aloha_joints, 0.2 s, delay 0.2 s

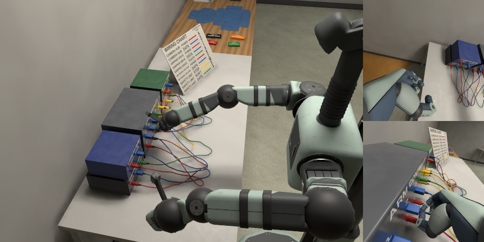R joints 92 -4 34 36 66 -5 74, 681 -233 901, 58 4 -81, -18 -97 -17, 0, tips 12 32 89, 16 44 91, 6 37 53, -8 36 47. L joints 167 46 1 97 21 -52 23, 474 317 1152, -10 -84 -53, -64 -35 69, 15, tips 14 -20 91, 14 -59 92, 5 -37 62, -8 -34 55. Torso joints 764. Base. Camera 317 784 1867, 18 -74 -65, -98 -22 -1
[2.922, 0.805, 0.011, 1.697, 0.369, -0.906, 0.399, 0.19, 0.014, -0.020, 0.091, 0.014, -0.059, 0.092, 0.005, -0.037, 0.062, -0.008, -0.034, 0.055, 1.613, -0.073, 0.599, 0.631, 1.147, -0.088, 1.288, 0.00, 0.012, 0.032, 0.089, 0.016, 0.044, 0.091, 0.006, 0.037, 0.053, -0.008, 0.036, 0.047, 0.764, 0.000, 0.000, 0.000]

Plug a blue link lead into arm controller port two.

[2.910, 0.804, 0.016, 1.688, 0.366, -0.907, 0.400, 0.19, 0.014, -0.020, 0.090, 0.014, -0.059, 0.092, 0.005, -0.037, 0.063, -0.008, -0.033, 0.056, 1.611, -0.076, 0.597, 0.624, 1.141, -0.078, 1.284, 0.00, 0.018, 0.052, 0.076, 0.020, 0.025, 0.076, 0.005, 0.037, 0.053, -0.008, 0.036, 0.047, 0.764, 0.000, 0.000, 0.001]
